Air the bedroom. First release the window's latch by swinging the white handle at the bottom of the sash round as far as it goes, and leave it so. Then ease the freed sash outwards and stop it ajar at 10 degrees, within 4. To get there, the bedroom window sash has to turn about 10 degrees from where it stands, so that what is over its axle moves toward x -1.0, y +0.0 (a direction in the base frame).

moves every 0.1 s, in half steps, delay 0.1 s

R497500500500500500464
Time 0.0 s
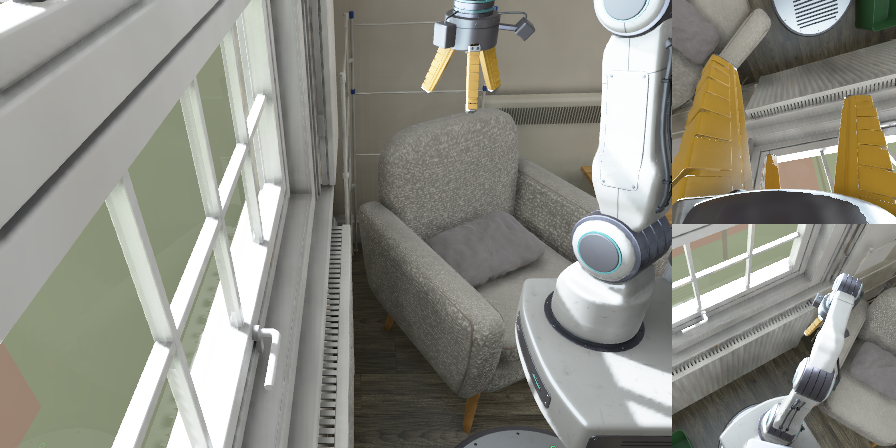C535 R553586472500600500498500400101e591533419

R491506492501498502500
R482514479505494503500
R468526462508490506500
R456534448511486509500
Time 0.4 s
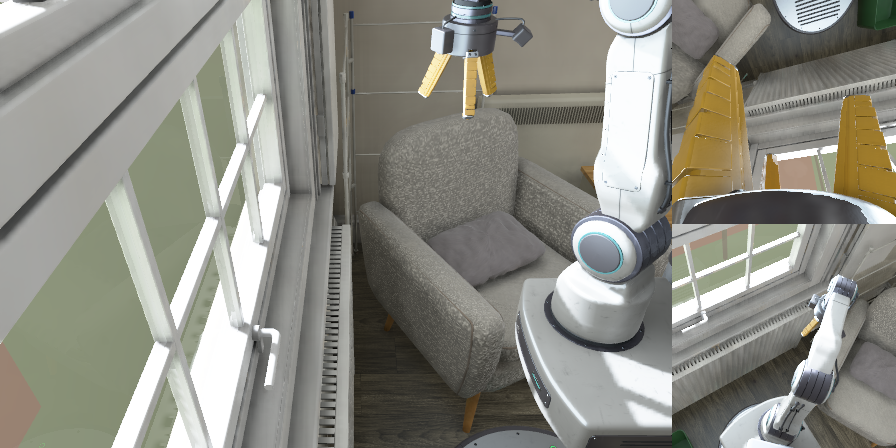C535 R550588469498600503501503400097e592532417

R447542437512482511500
R441546430512480514500
R437550425511478517500
R435550424511478519500
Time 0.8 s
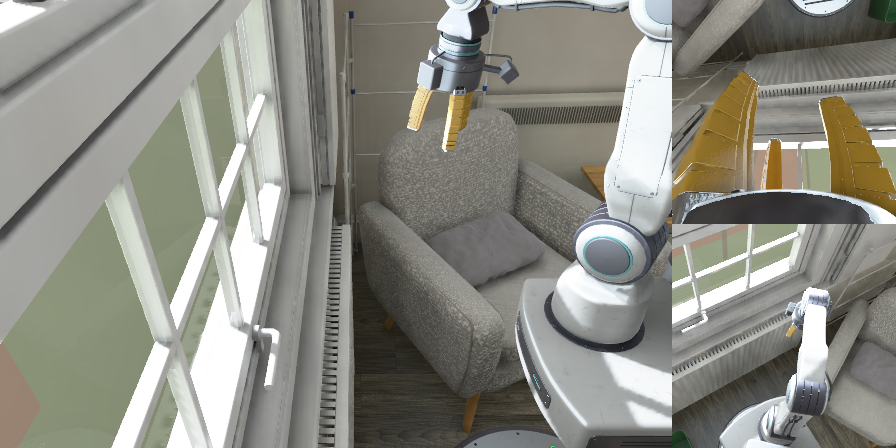C535 R539598456488599510514511402066e596531409

R434550422508480519500
R432548419507480520500
R430550418505480522500
R432550416502480521500
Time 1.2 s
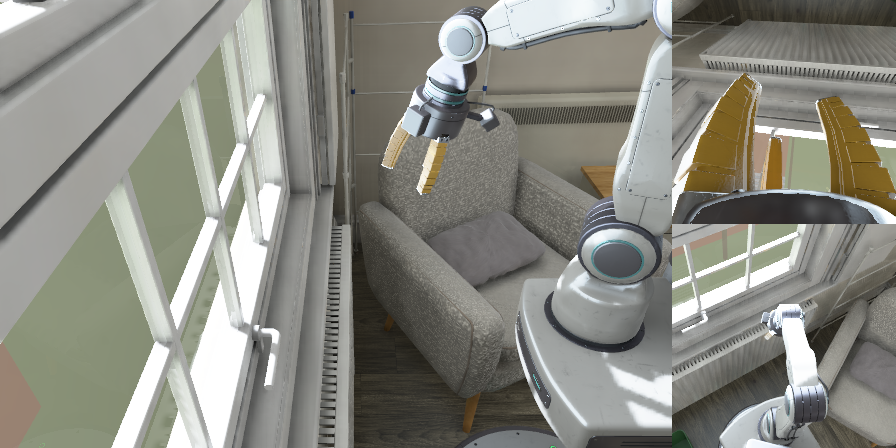C535 R526608441473595513526520406066e600531406

R432550416502480521500
R433550415500482521500
R435550416498484523500
R435550416495484522500
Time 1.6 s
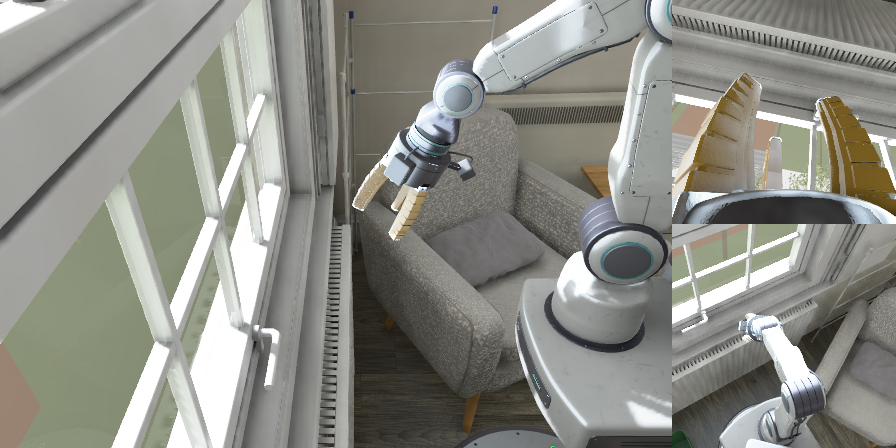C535 R513619426458590510535526410066e596531407

R435550416495486522500
R436550415492486522500
R436548415492488522500
R437550417491488521500
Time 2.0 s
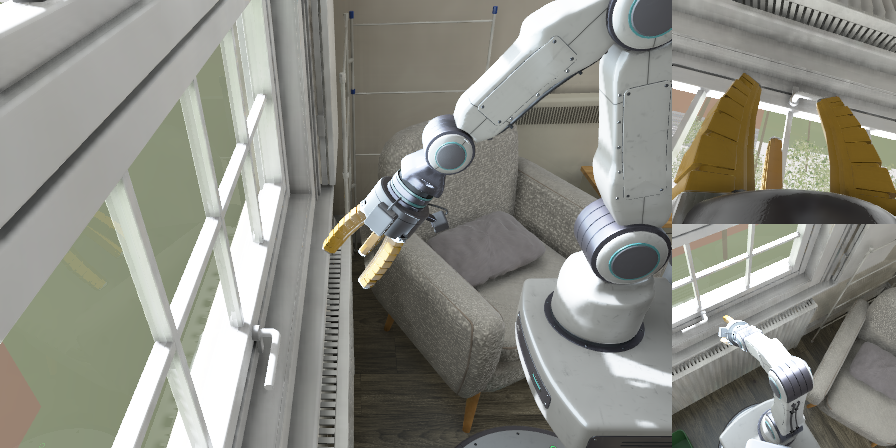C535 R500629409444583502539529413066e584533406

R437550420490490522500
R440548420488492520500
R445544426489492517500
R451538436490494516500
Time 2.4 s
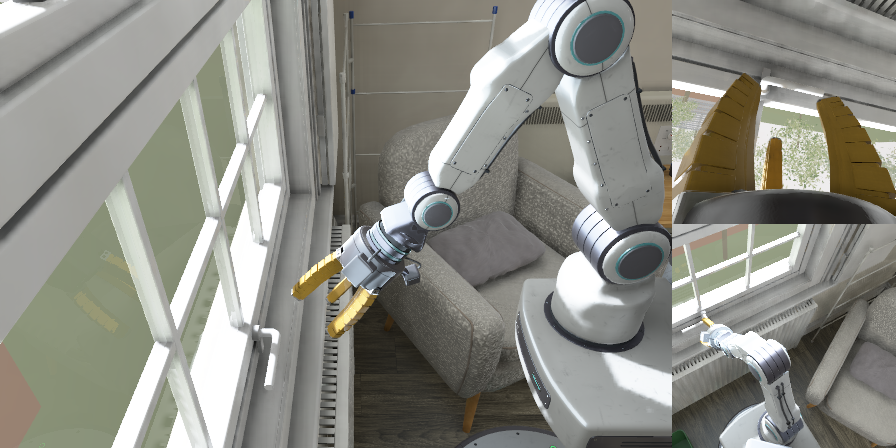C535 R487640394433574493541529414066e566538402

R462530449492496512500
R472522461492496509500
R482514476
R494506490498498504500
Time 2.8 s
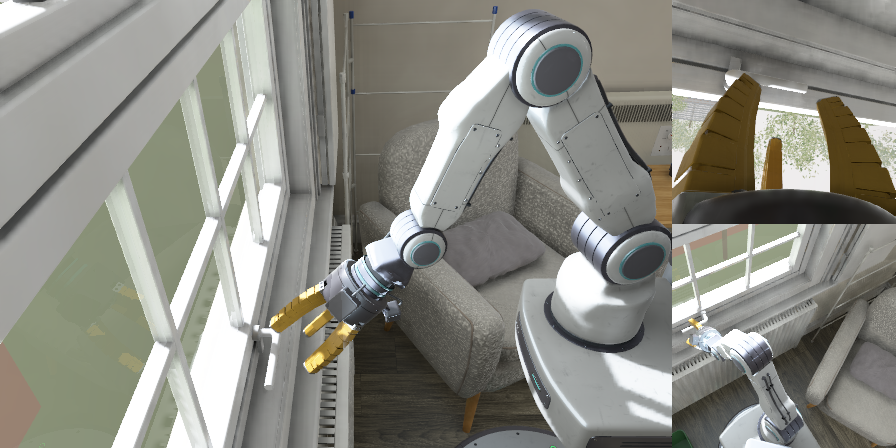C535 R479646384428568487541528413066e555545398

hold
R501500502
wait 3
R498500504
hold
